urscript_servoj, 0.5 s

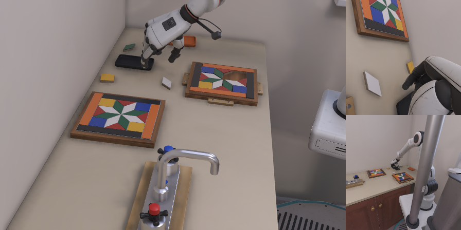R joints -9 20 103 7 20 -64, 723 104 56, 28 -36 -89, 67 74 -9, 48, tips 21 18 176, 21 115 178, 8 62 106, -14 58 94, -30 56 85. Torso joints 495. Base. Camera 167 1438 768, 29 -79 -54, -92 -39 7
servoj([-0.1604, 0.3519, 1.7963, 0.1183, 0.3522, -1.1170])
rq_move(164)
set_thumb([0.021, 0.018, 0.176])
set_index([0.021, 0.115, 0.178])
set_middle([0.008, 0.062, 0.106])
set_ring([-0.014, 0.058, 0.094])
set_little([-0.030, 0.056, 0.085])
set_torso([0.495])
set_base([0.000, 0.000, 0.0000])

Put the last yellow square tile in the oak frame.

servoj([-0.2618, 0.6209, 1.4411, -0.4773, 0.4004, -0.4981])
set_thumb([0.021, 0.019, 0.176])
set_ring([-0.014, 0.058, 0.093])
set_base([0.000, 0.000, 0.0001])
